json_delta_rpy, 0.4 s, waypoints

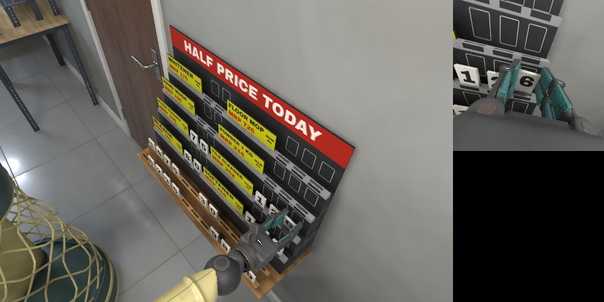R 1028 67 241, 63 75 -18, 76 -65 -7, 39. Base. Camera 939 -359 989, -11 66 -74, 99 17 -1

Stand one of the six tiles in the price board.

{"arm": {"position": {"x": -0.1, "y": -0.9, "z": -4.4}, "rotation": {"roll": 0.2, "pitch": 0.0, "yaw": 0.0}, "grip": 0.27}}
